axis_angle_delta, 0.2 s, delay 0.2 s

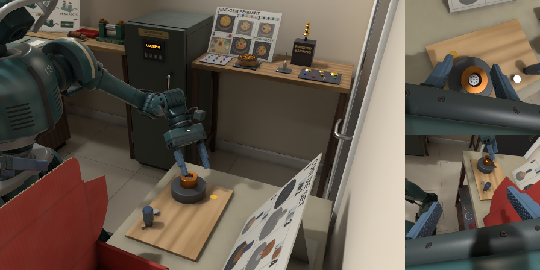R 300 -214 264, 27 81 -51, 91 -4 42, 110. L 524 146 105, 54 -39 -75, -54 -84 5, 64. Camera 865 -624 700, -34 80 -50, 92 40 3

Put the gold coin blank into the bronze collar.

right position: 0.0 0.0 0.0
left position: 2.9 0.4 -0.6; rotation: 0.30 0.77 0.56 16.6
